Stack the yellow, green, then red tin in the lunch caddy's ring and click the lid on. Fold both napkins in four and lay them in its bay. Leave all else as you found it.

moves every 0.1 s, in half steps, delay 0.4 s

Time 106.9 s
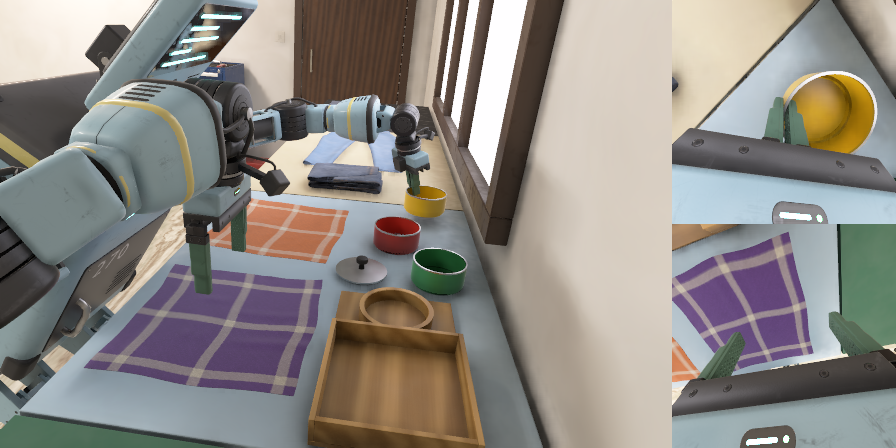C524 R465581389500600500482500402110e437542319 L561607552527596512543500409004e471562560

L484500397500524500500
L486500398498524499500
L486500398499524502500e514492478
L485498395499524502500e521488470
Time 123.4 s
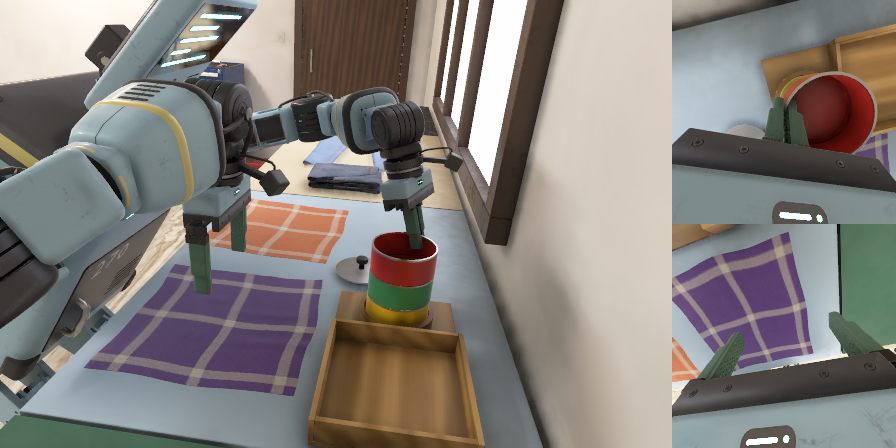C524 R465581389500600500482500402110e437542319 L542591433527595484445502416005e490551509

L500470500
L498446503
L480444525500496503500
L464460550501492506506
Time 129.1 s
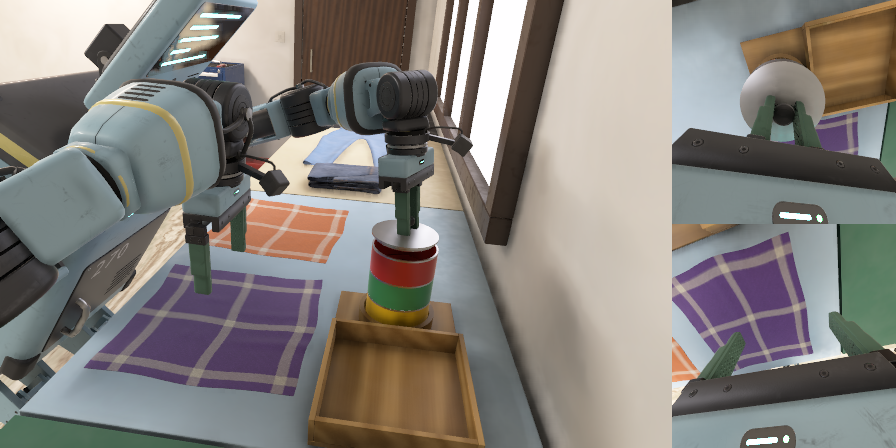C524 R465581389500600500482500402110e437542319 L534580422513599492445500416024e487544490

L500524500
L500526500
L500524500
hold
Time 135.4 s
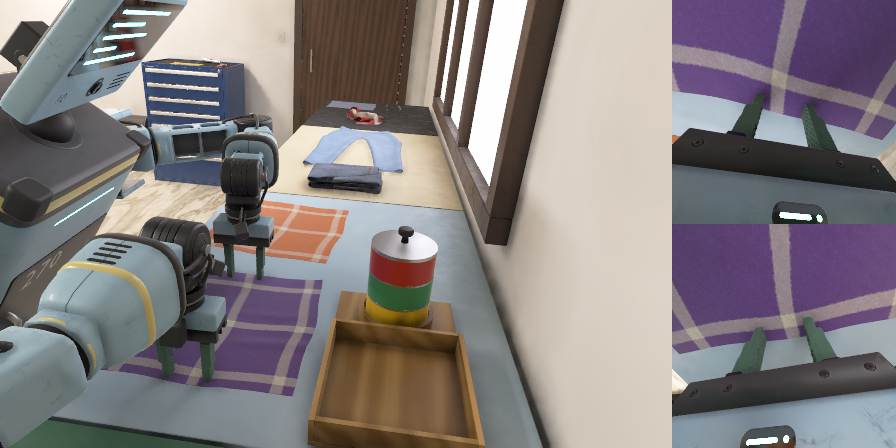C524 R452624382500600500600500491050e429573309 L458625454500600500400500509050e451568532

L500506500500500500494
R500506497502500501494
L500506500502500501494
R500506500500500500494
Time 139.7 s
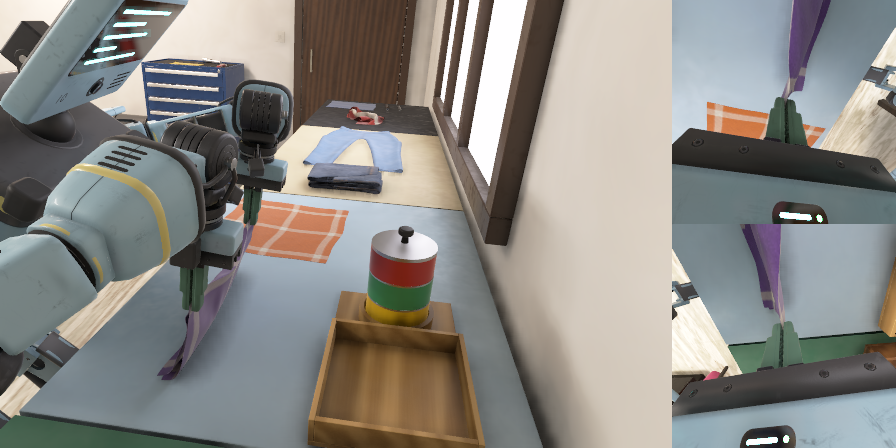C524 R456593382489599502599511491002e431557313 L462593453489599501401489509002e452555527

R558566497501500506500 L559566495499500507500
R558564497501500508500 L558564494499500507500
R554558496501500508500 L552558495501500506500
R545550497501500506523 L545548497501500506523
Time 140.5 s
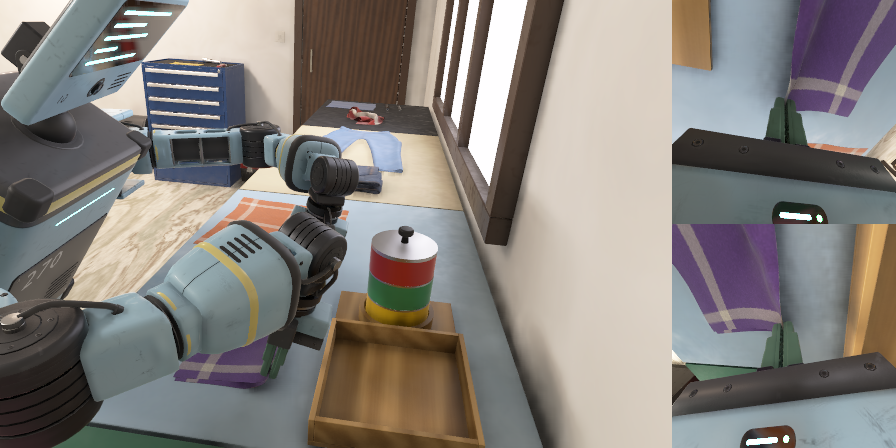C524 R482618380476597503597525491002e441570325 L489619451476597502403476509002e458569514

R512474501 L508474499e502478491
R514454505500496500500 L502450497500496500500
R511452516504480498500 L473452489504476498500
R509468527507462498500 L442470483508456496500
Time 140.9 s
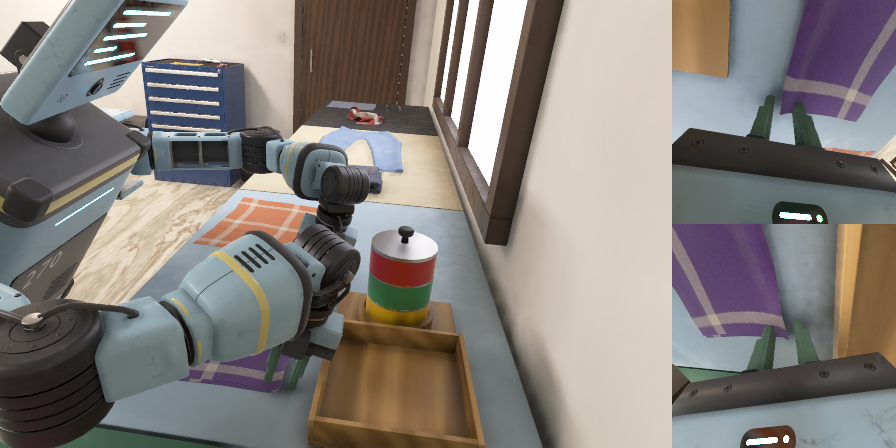C524 R486622379475597503596525491025e443572327 L493623451475597503404475509025e459572511

R507476536508450496500e514486531 L425480480511446496500
R506484545511442493500e514486531 L417486476512440494500e489480530
R503490548511440493500 L411488474512438494500e489474527
R503492548511440493505 L410488476511438496500
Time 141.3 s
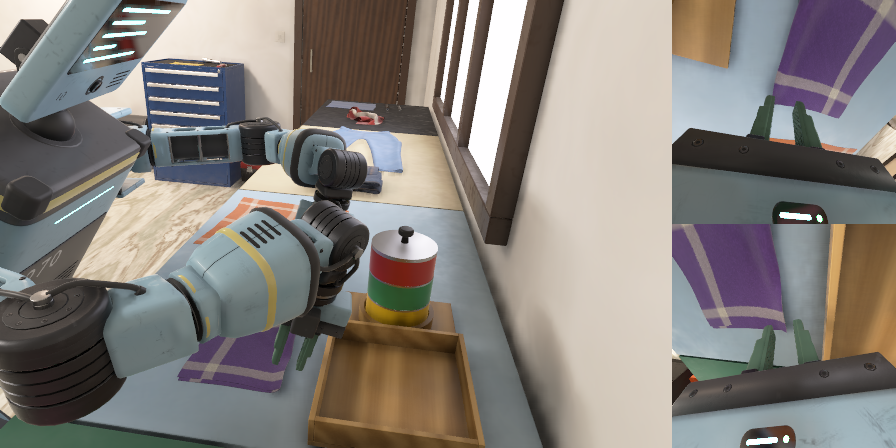C524 R489614381475597502597525498025e444568330 L492615449475597502403475501025e459567511

R502496550512440494500 L414492474511438496500
R500500548511440496508 L421494469509438495503
R498504549509440495500 L434496458509438495500
R495506549511440493507 L448498449511438496515e506472459
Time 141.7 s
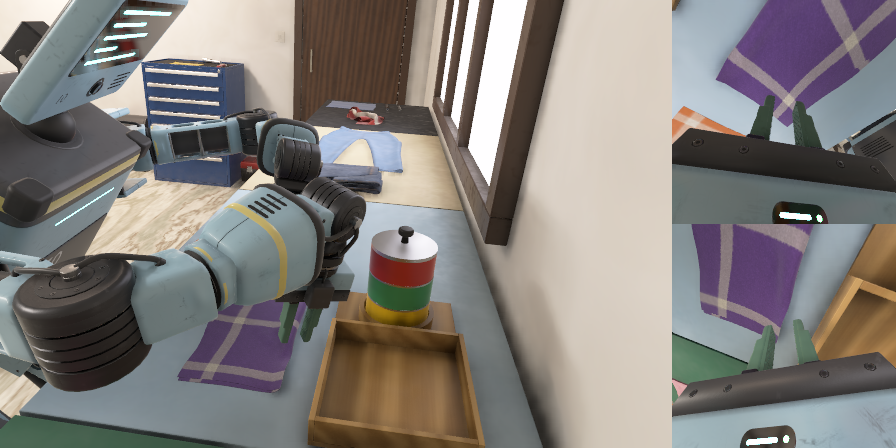C524 R490610391480598499588519544025e447566337 L471611444480598500414483453025e457563517

R495508549512440494500e507502523 L468504437511438496500e509470439
R494508546511440496506e506502525 L482508428511440496509e509476426
R493508548511442496500e506504525 L495510428508446496500e508482425
R494510544511448496500 L503512437505456496500
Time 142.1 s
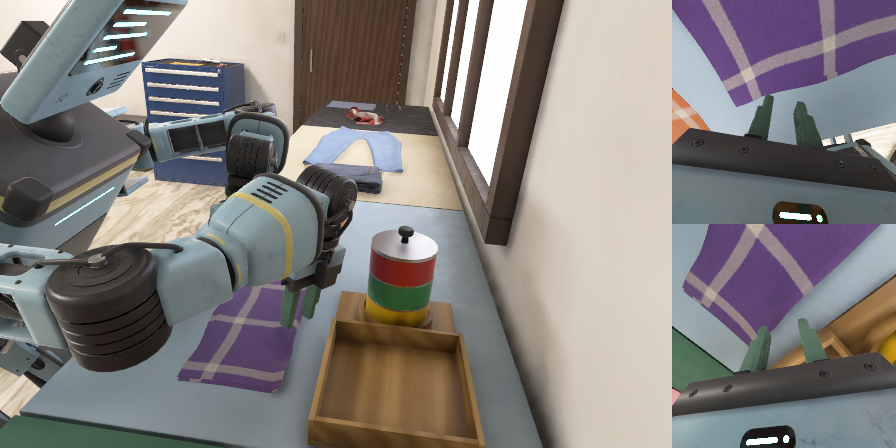C524 R490610402485599498559511580043e449567344 L455610436485599499444491418035e456558516

R496504528506468495500 L504508462504474498500
R500500510502488497500
hold
hold
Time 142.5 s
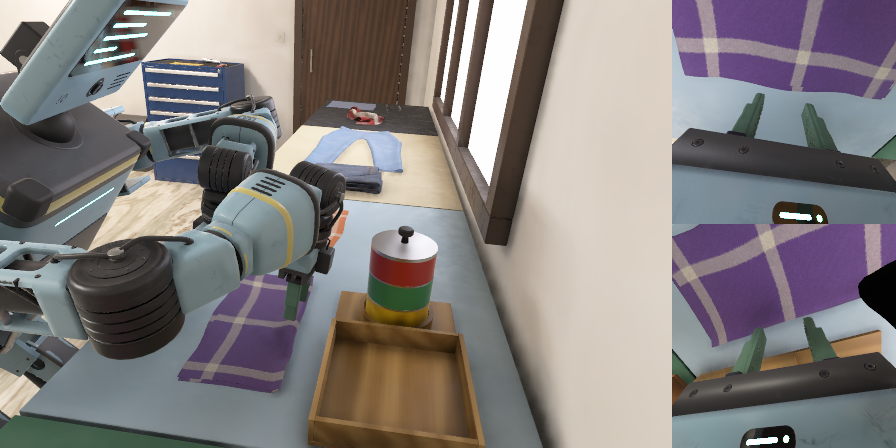C524 R489612413488599500518502598050e451568350 L452612422489599501483499401050e458553501

hold
hold
R487524500500504500514 L513512500499500494500
R476546502500504500515 L524524501499502489500
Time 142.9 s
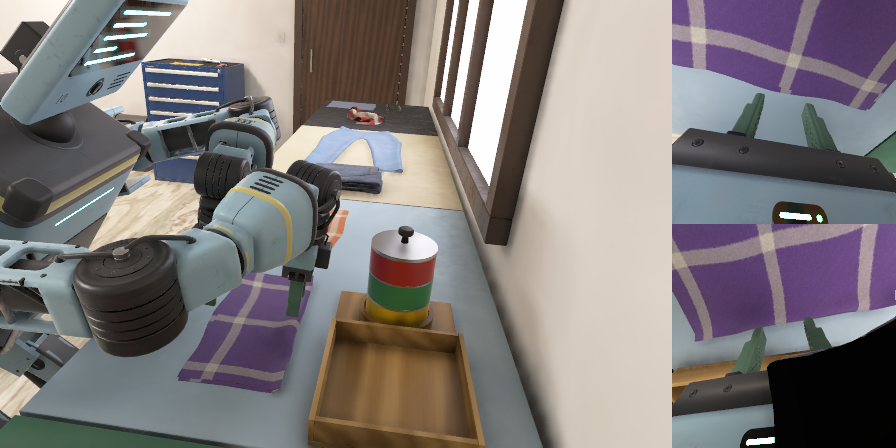C524 R489612415490600501508500600050e451568352 L452613419489599502491501400050e458552495

R480554502 L529528502498502486500
R492548501500502500500 L527526501500502487500
R497530500 L516514499
R498510499 L506504499500502497500
hold
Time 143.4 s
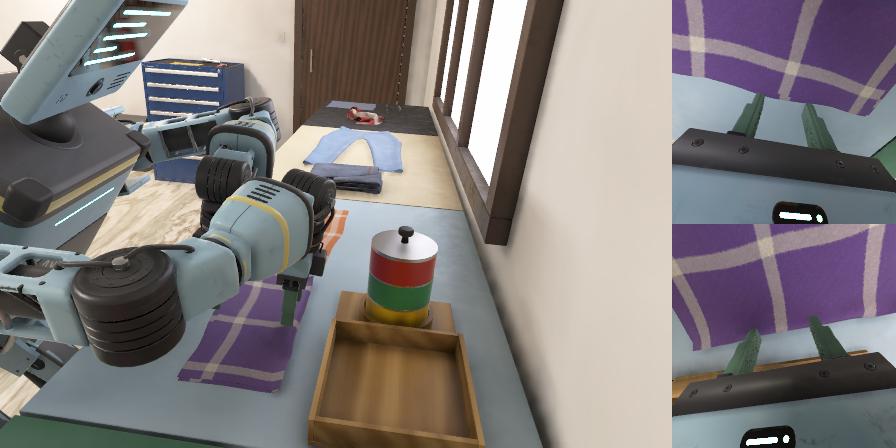C524 R486617415490600501510500599065e451571350 L455615419493600501490500400050e459553496

hold
hold
hold
hold
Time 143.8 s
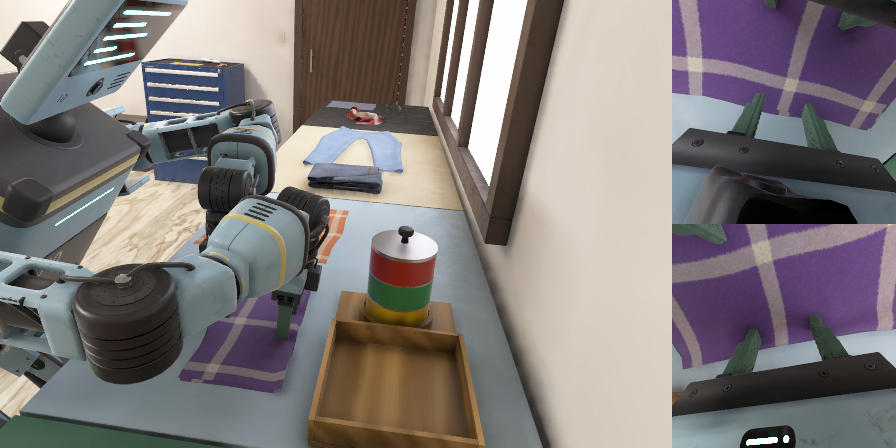C524 R485623416490600501511500599065e451575349 L459618419499600501489501401050e459554496

R498508499
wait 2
R500508500500500503500
R498508499500500503494
R498510499
R500510500500500500494
hold
R500508500499500502494
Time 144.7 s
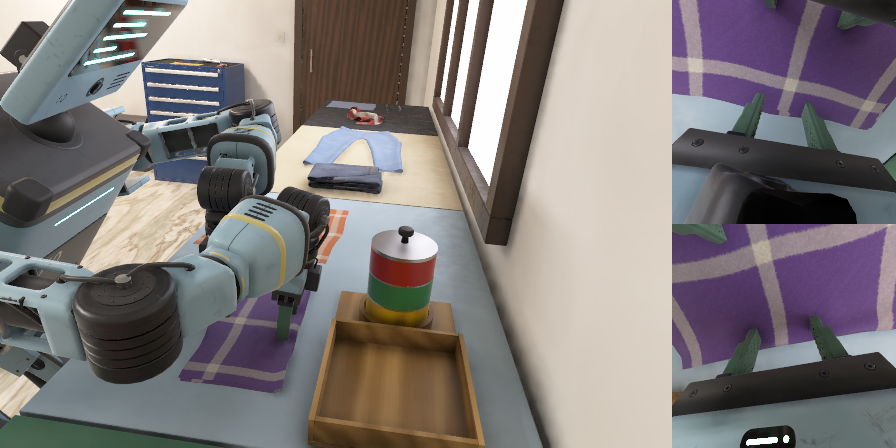C524 R485623416490600501511500599065e451575349 L459618419500600500488500401050e459554496

hold
R498508499502500501494
hold
R498510499499500502494
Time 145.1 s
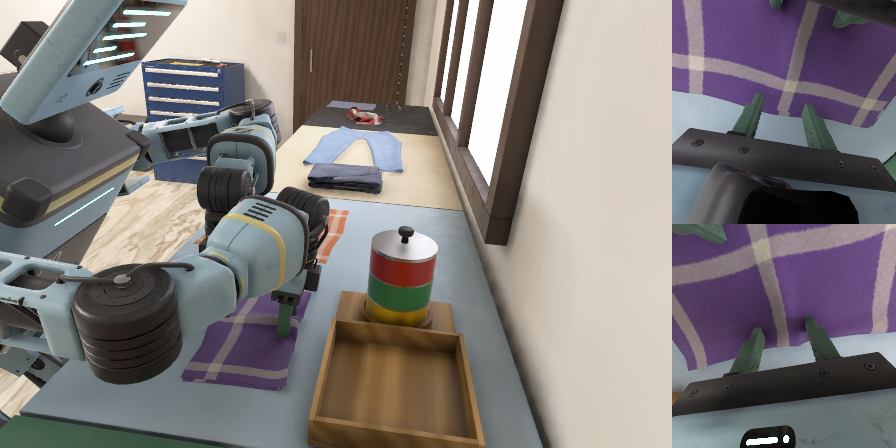C524 R485623415491600501511500599049e451575349 L459618419500600500488500401050e459554496

hold
R499508502499500502494
hold
R500508500502500501494
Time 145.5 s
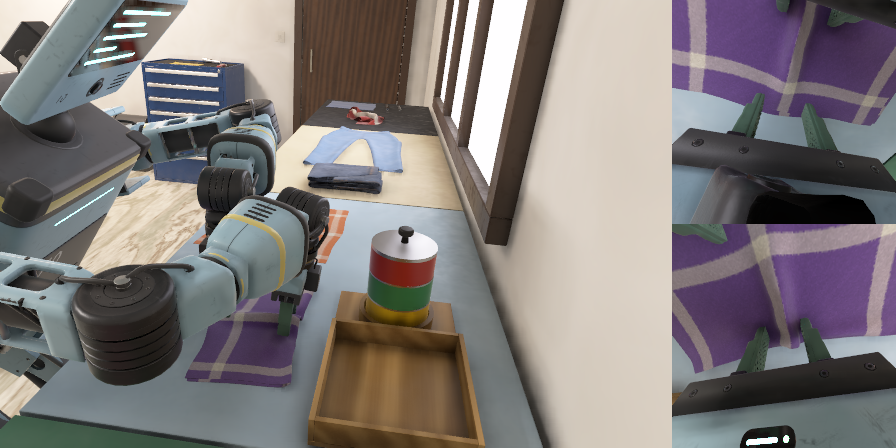C524 R485623415490600502511499599037e451575349 L459618419500600500488500401050e459554496

hold
R498508499499500502494
hold
R500510500500500500494
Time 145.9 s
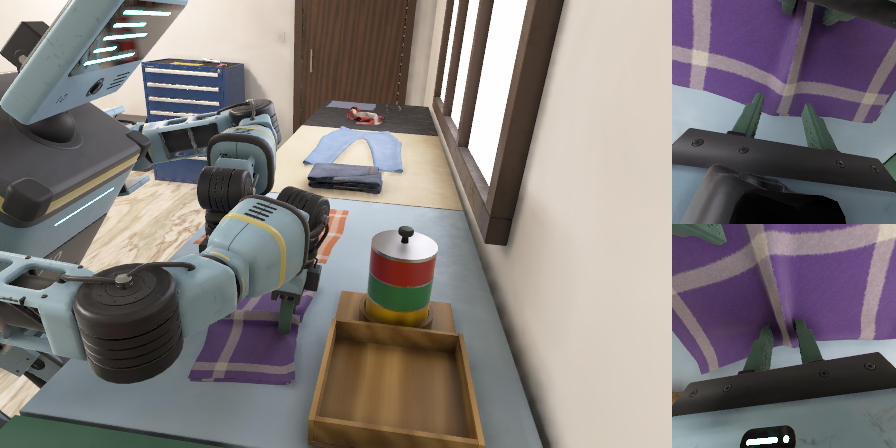C524 R485623416490600501511500599031e451575349 L459618419500600500488500401050e459554496

hold
R500508497499500502495
hold
R500510500499500502497
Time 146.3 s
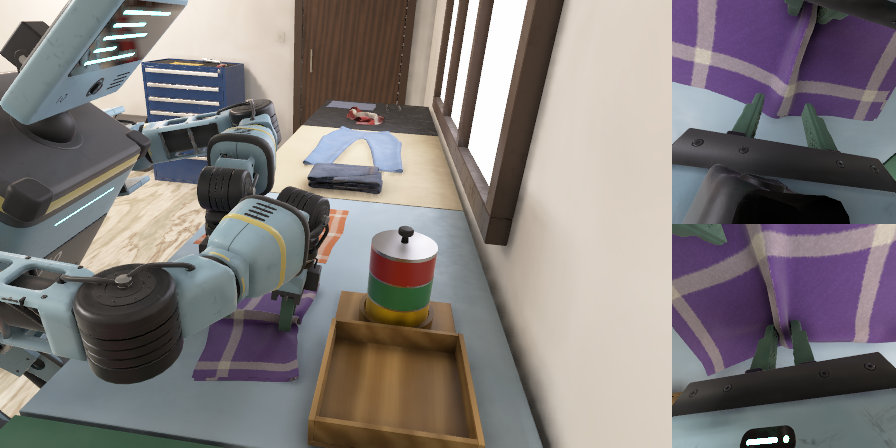C524 R485623416490600501511500599014e451575349 L459618419500600500488500401050e459554496

hold
R500508497502500501497
hold
R500510497499500502500
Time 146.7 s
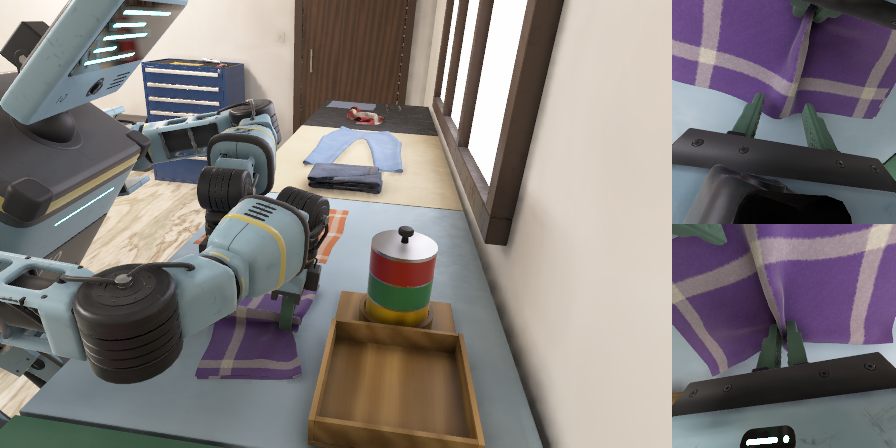C524 R485623416490600501511500599009e451575349 L459618419500600500488500401050e459554496

hold
hold
R501498498499500502504 L500514500
R501486498 L500526500
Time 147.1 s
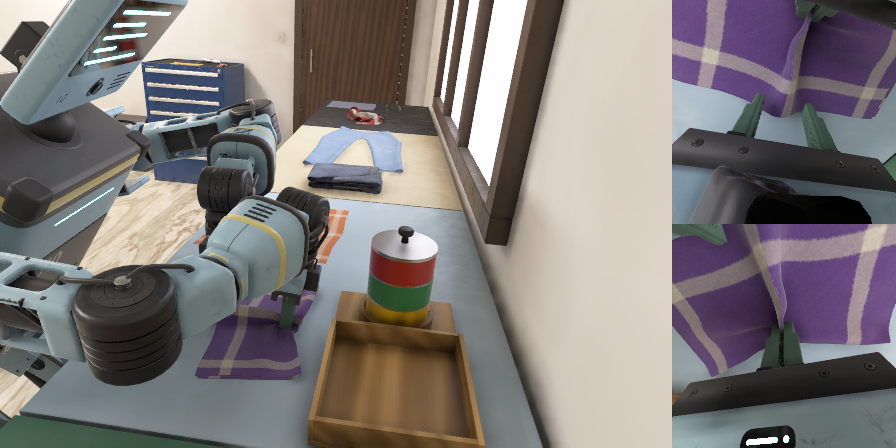C524 R485623416490599502511499599003e451575349 L459618419500600500488500401050e459554496

R501476498 L500532500
R500474500 L500530500
R500484500 L500518500
R500494500497500500500
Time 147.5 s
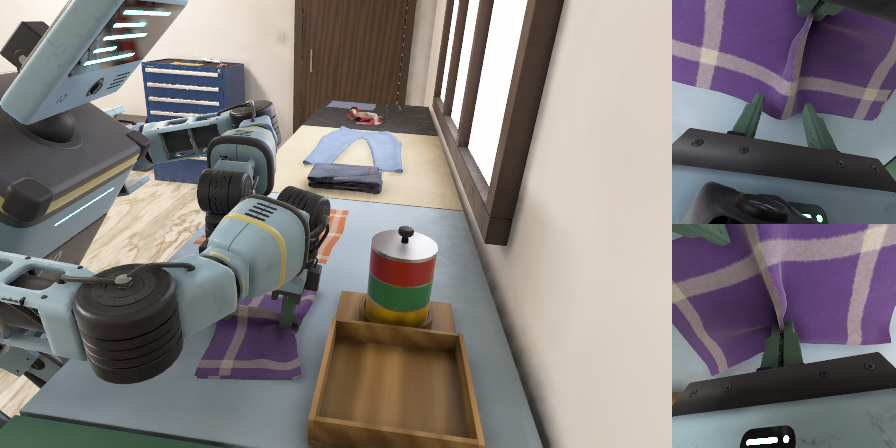C524 R485623415490599501511500599003e451575349 L459620419499600501488500401050e459555496

hold
hold
hold
hold
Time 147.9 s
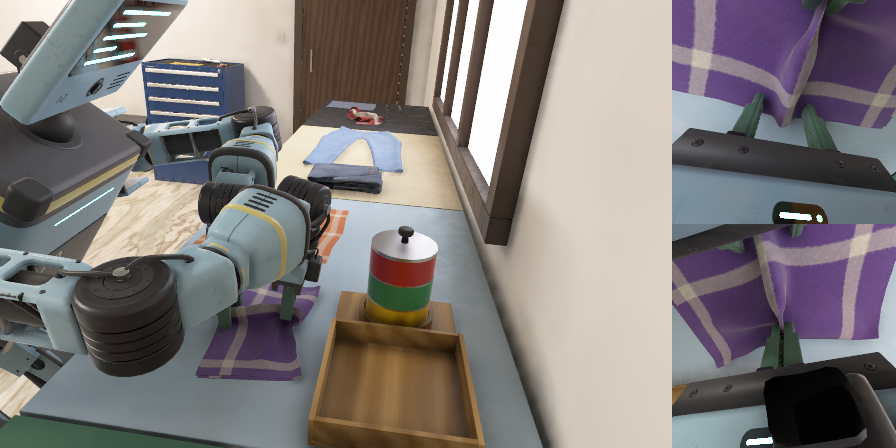C524 R485619415490599501511500599003e451573350 L459625419500600500488500401050e460558495

L500504500
L500506500
hold
hold
L502508501
hold
L500506500500498500494
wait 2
L502508501500500500494
hold
L502508501502500501494
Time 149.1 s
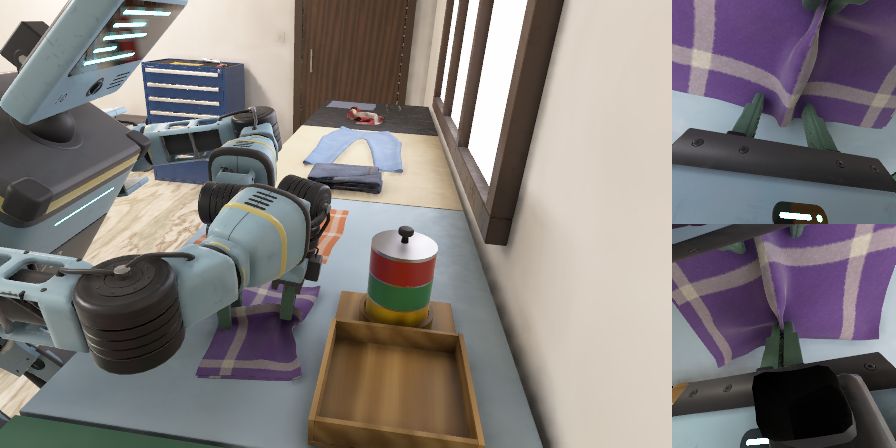C524 R485619415489599500511501599003e451573350 L459625419500600500489500401050e460558495

hold
L500506500500500500494
hold
L500508503500500500494
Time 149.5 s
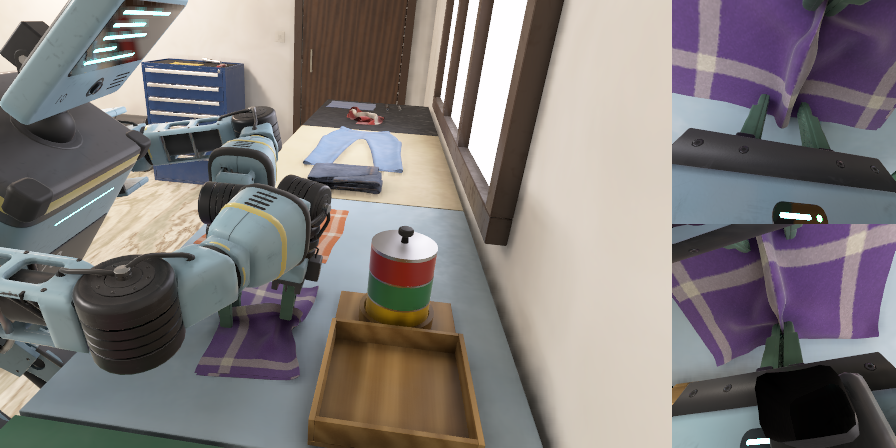C524 R485619415489599500511501599003e451573350 L459625419500600500489500401038e460558495

hold
L499508502502500501494
hold
L500508503500500500494
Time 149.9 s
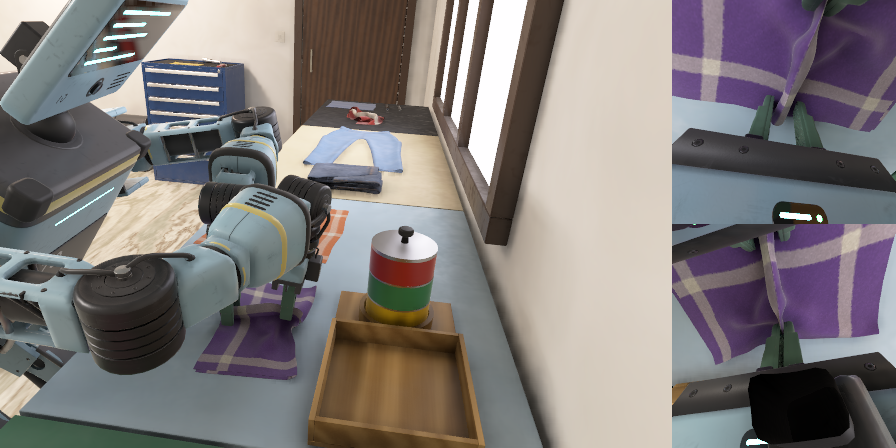C524 R485619415489599500511501599003e451573350 L459625418500600500489500401027e460558495

hold
L500506503502500501496
hold
L499508502500500500497
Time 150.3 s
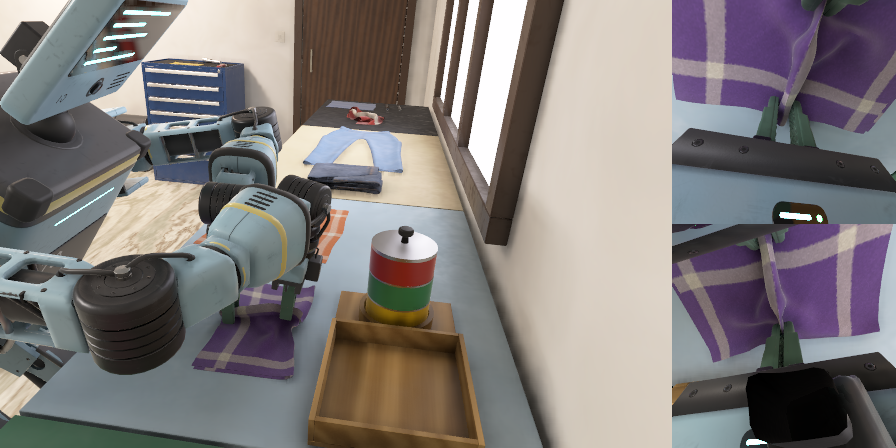C524 R485619415489599500511501599003e451573350 L459625418499600500489500401016e460558495

hold
hold
hold
hold
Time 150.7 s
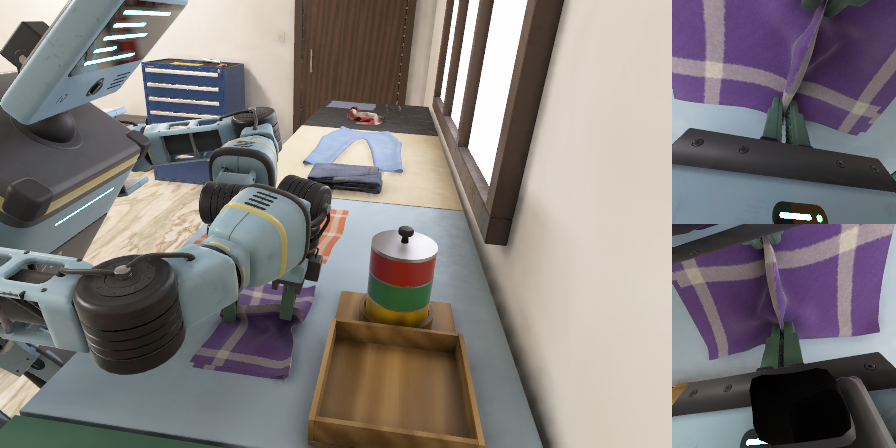C524 R485619415489599500511501599003e451573350 L459625418499600500489500401007e460558495

R503476500502500501500 L500472500503500502500
R503450500502502504500 L500434500504500505500
R502430501502500507500 L498404499501500506500
R500422500502500507500e499446512 L497396500502500507500e487450497
R500420500501502506500e494426508 L499398502502502507500e486450492
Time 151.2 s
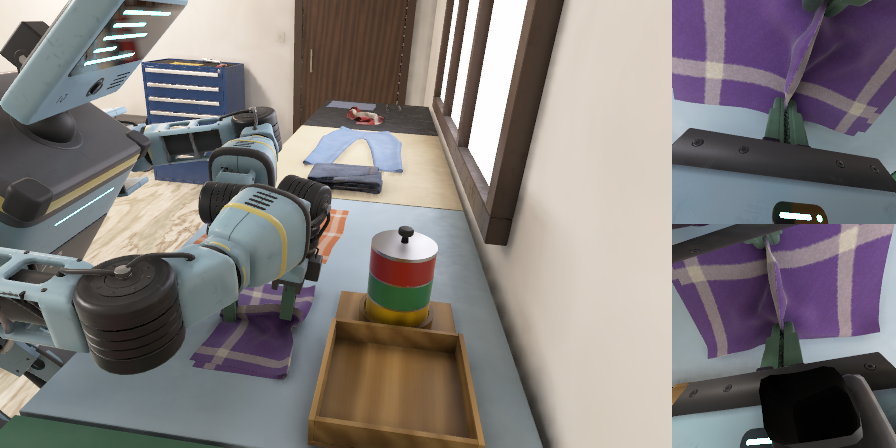C524 R485619415489599500511501599003e451573350 L459625419500600500489500401004e460558496

R501420496501506506500e489424507 L497406500504506505500e486456492
R495430486501522506500e488446493 L498422506504522505500e489470494
R491440475502540504500e488466473 L500438510502540507500e492480494
R487450467502546504500e483476457 L498448509502546507500
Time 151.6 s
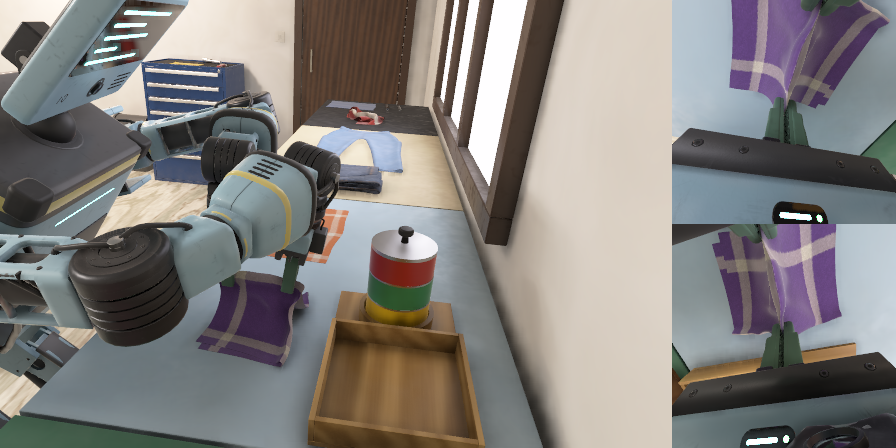C524 R485603415485599502512500599003e451565352 L459604419495600502489501401004e458550496

R484454465504546505500 L496456505504546505500
R480470467504546505500 L499472504505546504500
R479482468504548505500 L502482504505548504500e495490486
R479490468504548505500 L503490502505548504500e491480488
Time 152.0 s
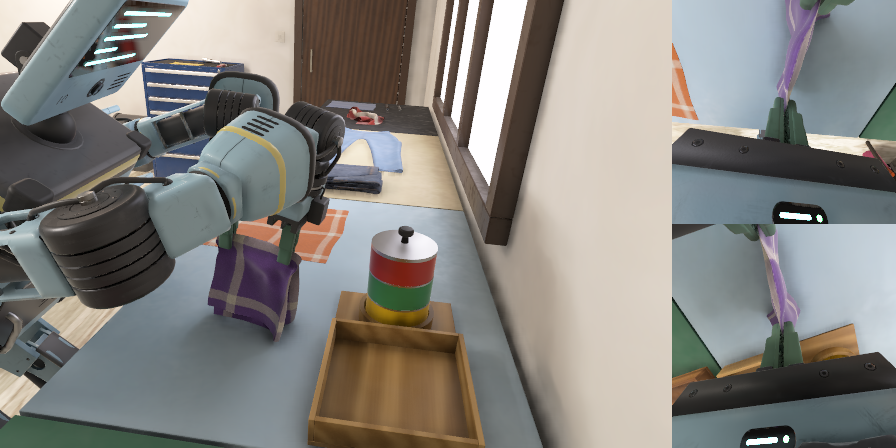C524 R484588412482598507532499595003e448553350 L458588420491599505468502405004e455542494

R476492469503548502500 L503492502505546504500e494486485
R472494468503546502500 L503494500505546504500e495490484
R469494468505546504500 L505494496503548502500e491482483
R468494470506548502500 L505496494504548501500
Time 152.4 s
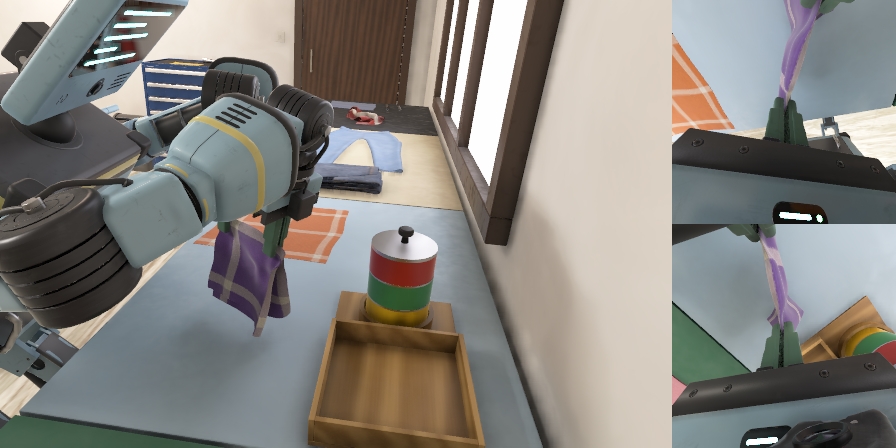C524 R479582405483597516563498577003e444550339 L458582421491599511437503422004e454540491

R466496471506548502500 L505498491507548501500
R468496473504548501500 L507496491507548501500e493492477
R470496477504544501500 L507496491504544501500e486476482
R480498487504526501500 L503498492503526500500e489480489
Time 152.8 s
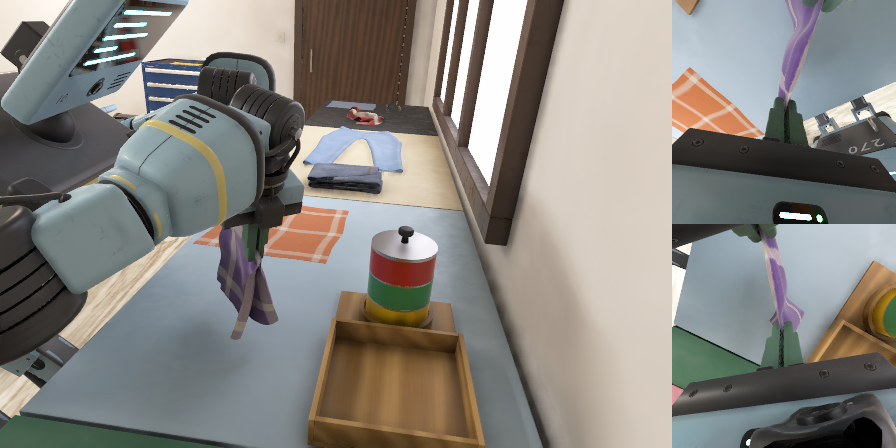C524 R473580398488596525587498550003e438550326 L460580420494598517414504450004e453537488

R494500495502508501500 Le495492496
R501502498 L502500501500502500500
hold
hold
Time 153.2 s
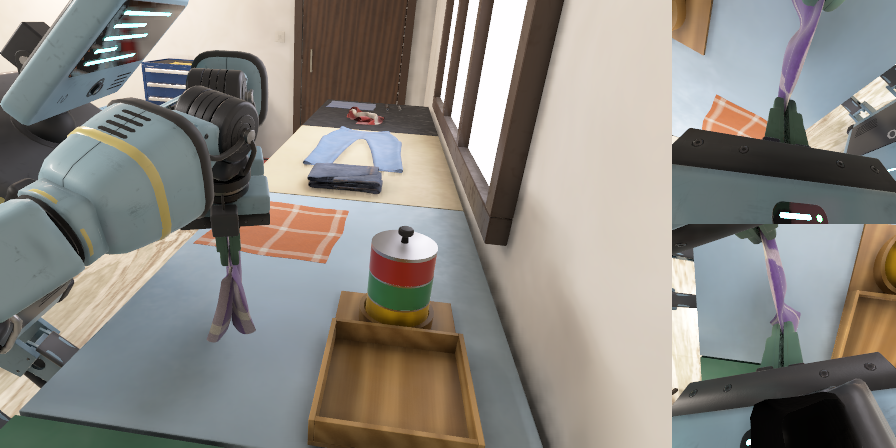C524 R466579393498595531598496519003e429550314 L461579418500597523402505481004e451534483

hold
B502502496
B509506483
B518512466
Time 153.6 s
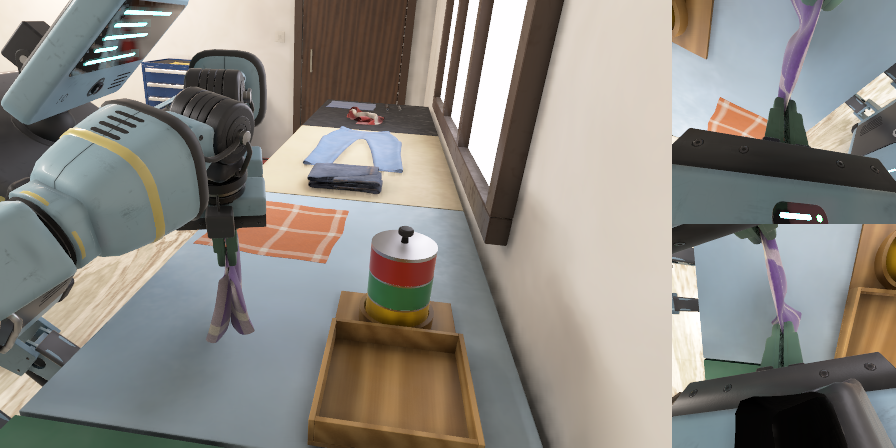C524 R466580393497595532598497517003e428550313 L461579418501597523402505483004e450533483

B526518450
B531522440
R502500501 B532522437
B530521440
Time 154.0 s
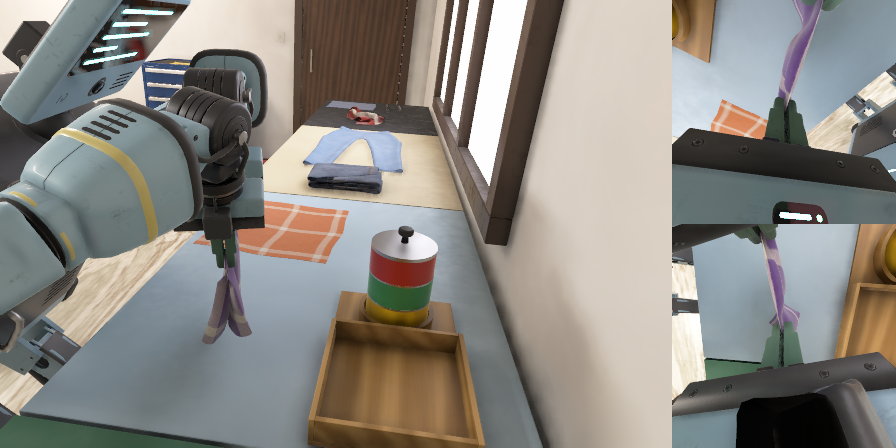C524 R466579391498595532599497516003e427550312 L461579417502597523401505485004e453533482

B526518449
B519513462
B510507479
hold
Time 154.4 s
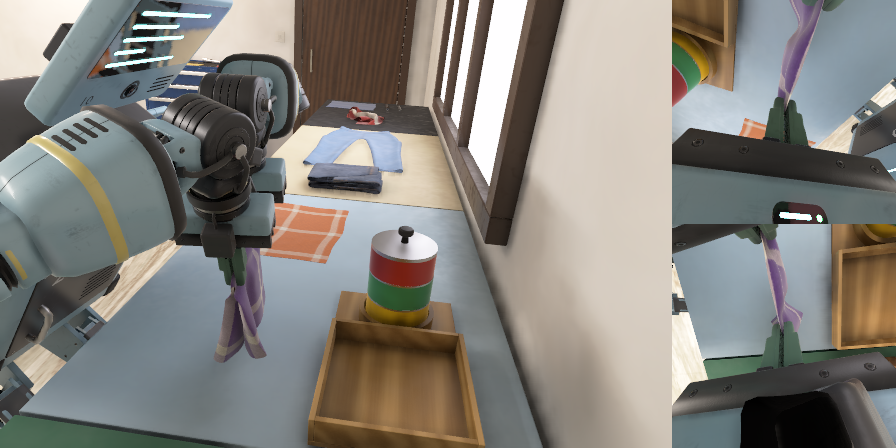C524 R472580379504595531600497496003e419550309 L473579405506597522400505504004e473533471

hold
hold
hold
hold
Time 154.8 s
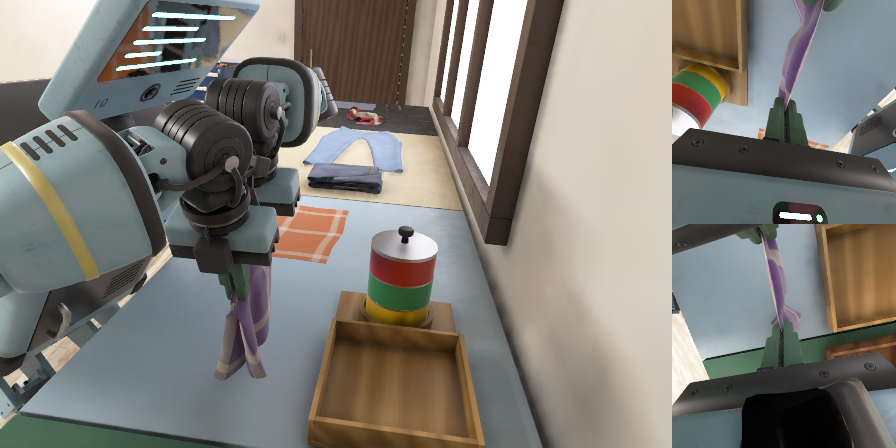C524 R474580372507595531599497486003e413550307 L477580397508597522401505514004e487533462

hold
hold
hold
hold
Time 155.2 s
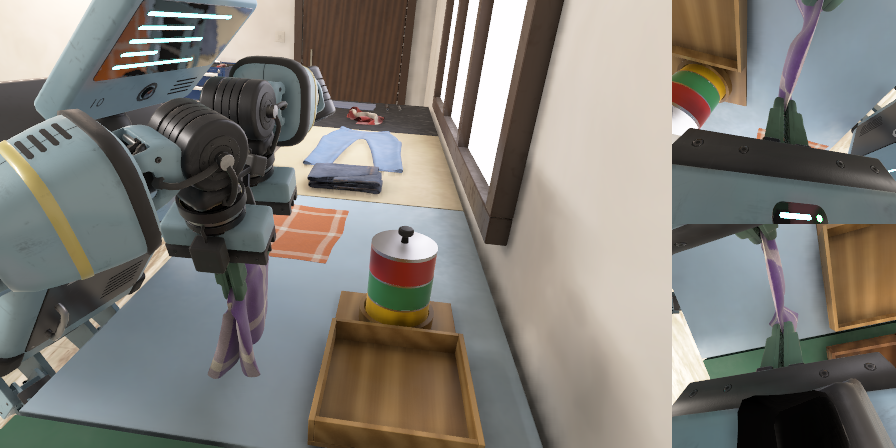C524 R473580372507595531599497487003e413550307 L476579398508597521401505513004e486533462

R500500500 L500500500
hold
hold
hold
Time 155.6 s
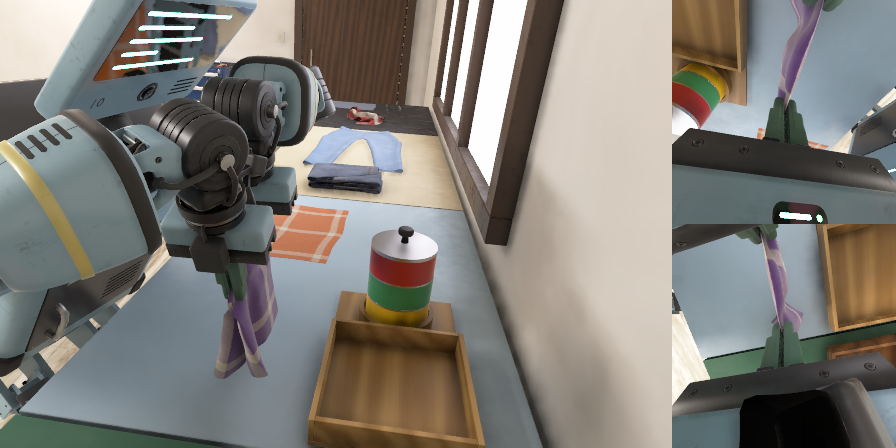C524 R473579372507595531599497487003e413550307 L476579398508597521401505513004e486533462

hold
hold
hold
hold
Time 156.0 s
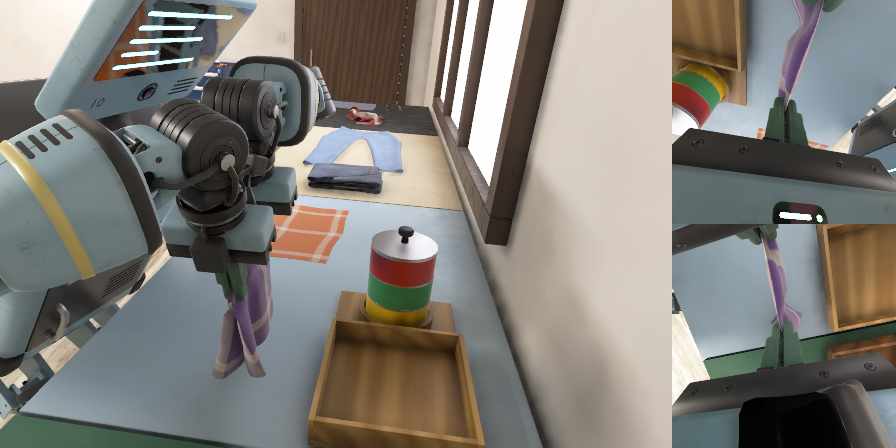C524 R473579372507595531599497487003e413550307 L476579398508597521401505513004e486533462

hold
hold
hold
hold
